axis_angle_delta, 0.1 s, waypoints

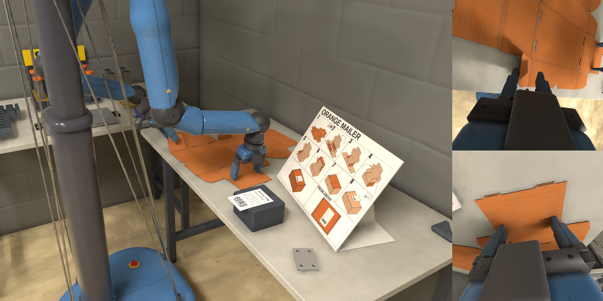R 415 -202 18, 0 26 -97, -100 0 0, 94. L 291 135 51, 50 -31 -81, 0 -93 36, 38. Base. Camera -344 -1199 725, 50 74 -44, 84 -55 3

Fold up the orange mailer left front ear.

right position: -0.1 0.1 -0.6; rotation: 0.93 -0.21 -0.30 0.4; gripper: 9.4
left position: 0.1 -0.6 0.8; rotation: -0.30 0.73 -0.61 0.3; gripper: 0.0
base: 0.0 -0.1 0.0
